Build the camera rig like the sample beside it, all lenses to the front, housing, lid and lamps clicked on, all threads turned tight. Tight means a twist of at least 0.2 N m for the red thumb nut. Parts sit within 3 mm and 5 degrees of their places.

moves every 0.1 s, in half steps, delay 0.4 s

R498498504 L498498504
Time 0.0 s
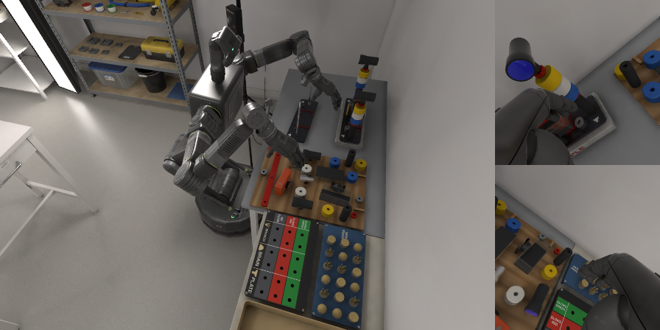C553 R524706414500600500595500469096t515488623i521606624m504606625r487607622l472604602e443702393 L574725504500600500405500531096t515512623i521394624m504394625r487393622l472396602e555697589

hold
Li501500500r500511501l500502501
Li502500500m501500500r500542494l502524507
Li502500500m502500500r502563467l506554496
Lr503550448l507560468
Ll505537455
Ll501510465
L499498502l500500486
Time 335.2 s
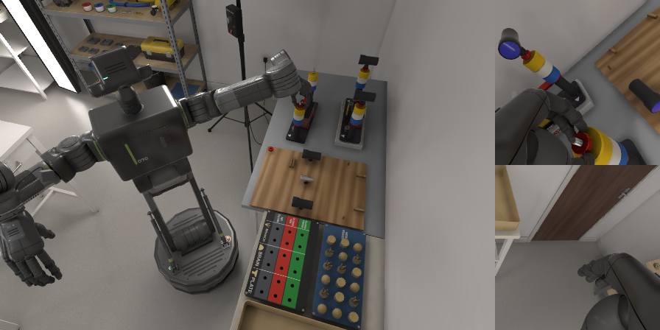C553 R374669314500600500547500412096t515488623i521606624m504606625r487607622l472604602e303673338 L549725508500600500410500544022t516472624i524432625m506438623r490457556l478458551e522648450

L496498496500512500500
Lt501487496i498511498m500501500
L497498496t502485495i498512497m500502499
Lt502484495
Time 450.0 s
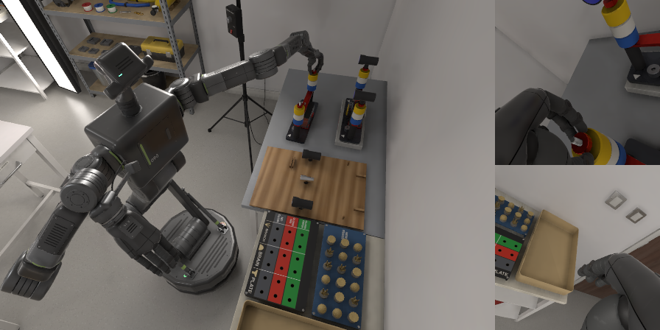C553 R437670318500600500585500447096t515488623i521606624m504606625r487607622l472604602e364673303 L572725571500600499422500438022t516472624i523434625m506435625r490460562l479460556e507665495

L497498501500492500500t499499500i500503500m500499500e500500504
L497498501498526499500t500498500i500499500m500501500e497474496
L497498501500552500500t501491498i500502500m499504499r500500498l500499499
L496498498500572500500t501484495i499506498m499508497r500500497l501500497
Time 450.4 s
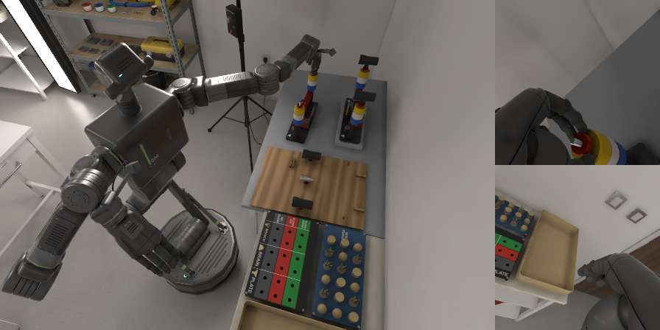C553 R438670318500600500585500447096t515488623i521606624m504606625r487607622l472604602e364673303 L572725571500600500464500407024t516473624i523434625m506435625r491460563l479461557e510677490

L497498501500582500500t501481494i499508498m499508497l501500497
L497498501500590500500t500486496i499507498m500506498r500500497l501499497e477440560
L497498501500592500500t500486496i499508498m500506498r500500497l501500497
L497498501501582498500t500484495i499509498m500507498l500500498
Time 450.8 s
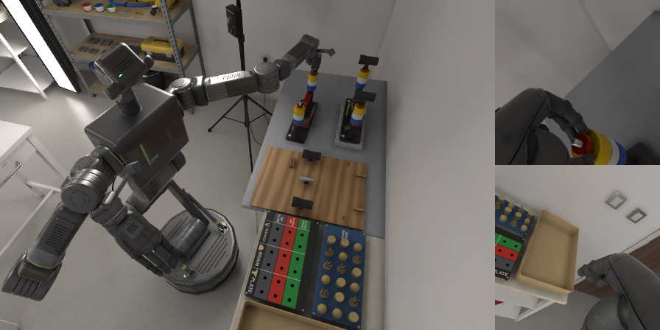C553 R438670318500600500585500447096t515488623i521606624m504606625r487607622l472604602e364673303 L572725571500600500452500412021t516471624i523435625m506436625r490460566l479461559e509674490

L497498501501566498500t500483494i499509497m500508497r499500497l500500498e474494570
L497498501500540500500l500500498
Lt499483494r500499497l500499498
hold
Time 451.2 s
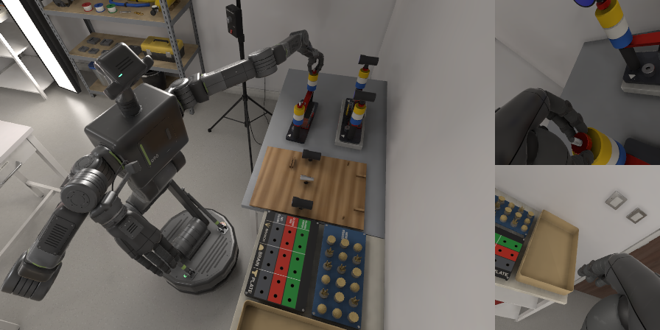C553 R437670318500600500585500447096t515488623i521606624m504606625r487607622l472604602e364673303 L572725571499600499410499456018t516469624i523436625m506437624r491460562l479460555e505663501

hold
L498496499500502500500t499491498i499505499m500503499
Lt501500500i500500501m500501500r500501501
Lt500501500i500499500m500499500
